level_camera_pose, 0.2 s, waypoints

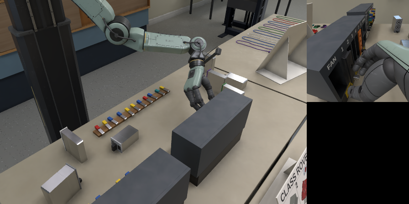R 223 630 813, 47 76 -44, -68 0 -73, 38, tips 20 28 149, 31 84 150, 8 85 150, -14 48 79. Base. Camera 754, 0 60 80, 100 0 0
R556658453547576456432500427038t500500500i500500500m500500500r500500500 B500500500

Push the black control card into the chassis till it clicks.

R558658451547576456432500427038r500501500
